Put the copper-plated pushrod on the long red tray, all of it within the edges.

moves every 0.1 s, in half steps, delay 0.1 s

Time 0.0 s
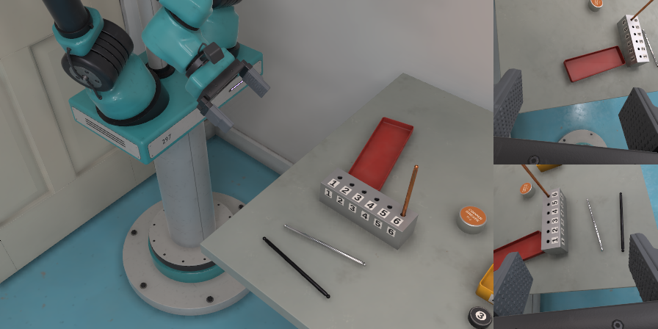C546 R496666449570554452436517425094 L584651548529560426415482451094

hold
R514506500499500502500
R536514499496500502500
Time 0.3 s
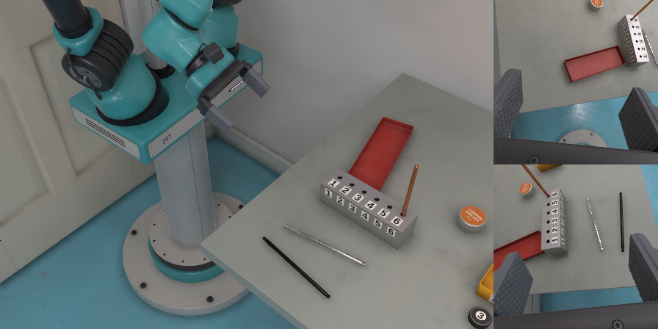C546 R496667449570554452436517425094 L584651548529560426415482451094

R563526497492498505500
R585536496490500505500
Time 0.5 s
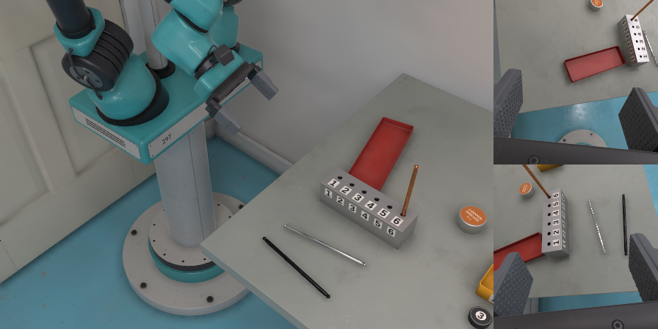C546 R501669449569554451436515425094 L584651548530560426415482451094

R599542496486502503500
R603542494484502499500
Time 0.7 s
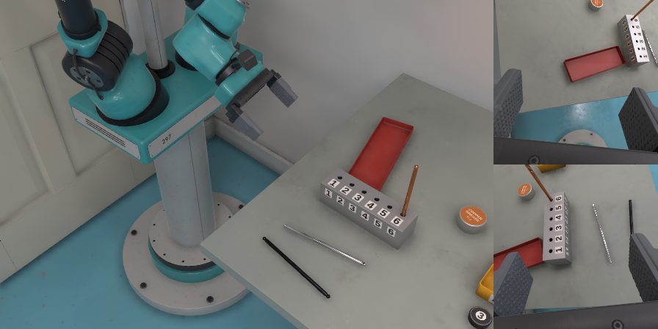C546 R514674449568552448435509424094 L584651548530560426415482451094

R602542491482504498500
R599540489482506496500
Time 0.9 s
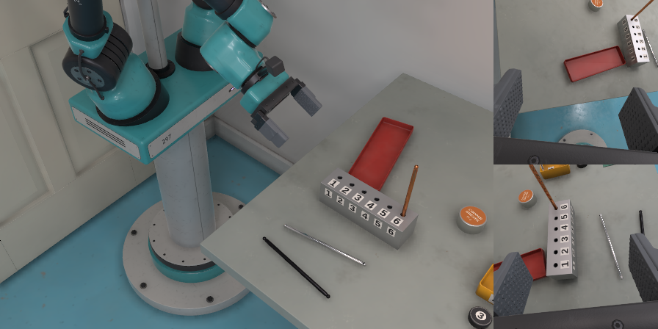C546 R523678448567550445435505424094 L584651548530560426415482451094

R603542486479508492500
R599542484475510487500
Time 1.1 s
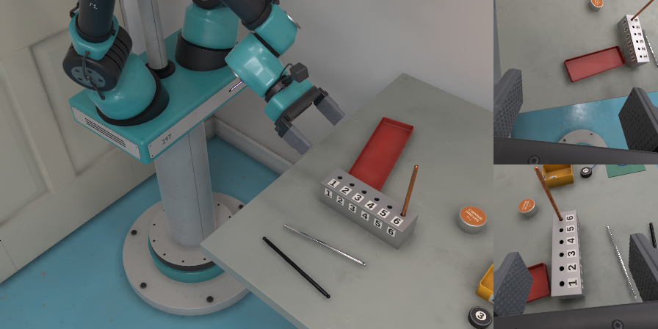C546 R534682447567544440433501426094 L584651548530560426415482451094

R592542482474512481500
R581538480473512479500
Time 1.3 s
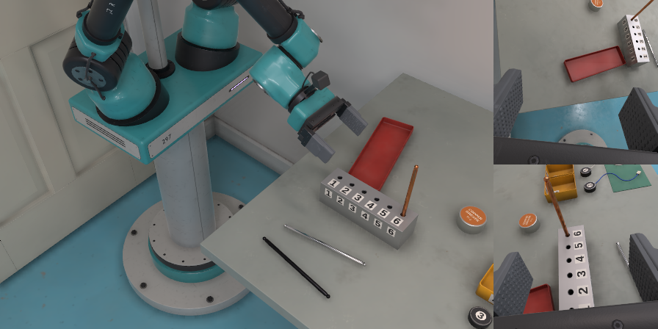C546 R545687445566535434430498429094 L584651548530560426415482451094

R564532476474512477500
R544524478479510477500
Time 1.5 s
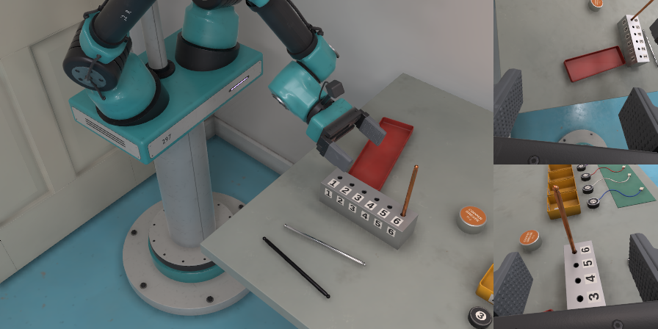C546 R553691443566522428426498432094 L584651548530560426415482451094

R527516484483508482500
R515510488487506487500
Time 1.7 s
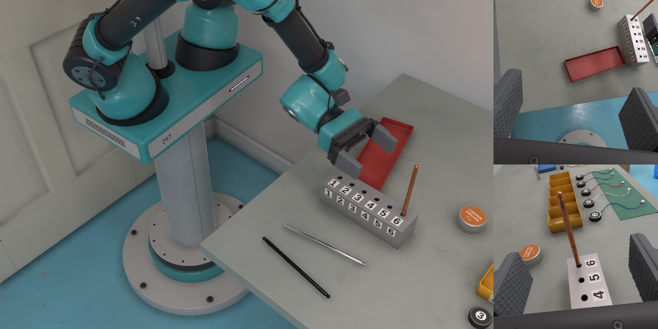C546 R557693441564512424424499435094 L584651548530560426415482451094

R507506493494504491500
R502502497498502496500
